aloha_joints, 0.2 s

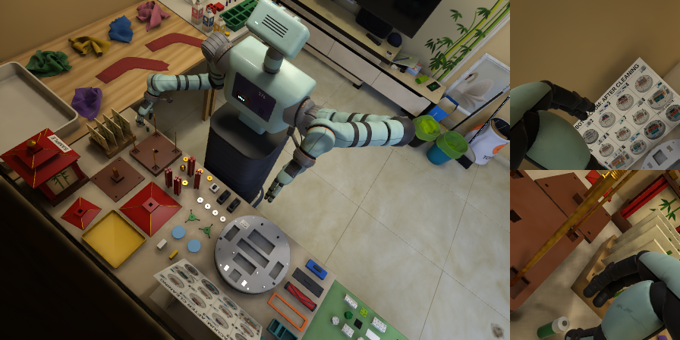R joints -24 8 31 118 63 -80 -9, 242 -428 87, 0 0 -100, 100 0 0, 34, tips 13 16 105, 20 62 105, 5 62 105. L joints 10 126 20 123 131 -75 68, 364 293 555, 1 0 -100, -100 -1 -1, 81, tips 13 10 103, 18 -89 104, 3 -90 105. Torso joints 354. Base. Camera 827 342 1320, -51 -15 -85, -59 78 22
[0.183, 2.208, 0.351, 2.144, 2.281, -1.311, 1.185, 1.00, 0.013, 0.010, 0.103, 0.018, -0.089, 0.104, 0.003, -0.090, 0.105, -0.426, 0.136, 0.542, 2.068, 1.092, -1.402, -0.157, 0.42, 0.013, 0.016, 0.105, 0.020, 0.062, 0.105, 0.005, 0.062, 0.105, 0.354, 0.000, 0.000, 0.000]

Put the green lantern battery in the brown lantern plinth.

[0.183, 2.208, 0.351, 2.144, 2.281, -1.311, 1.185, 1.00, 0.013, 0.010, 0.103, 0.018, -0.089, 0.104, 0.003, -0.090, 0.105, -0.423, 0.135, 0.540, 2.067, 1.088, -1.403, -0.155, 0.41, 0.013, 0.016, 0.105, 0.020, 0.062, 0.105, 0.005, 0.062, 0.105, 0.354, 0.000, 0.000, 0.000]
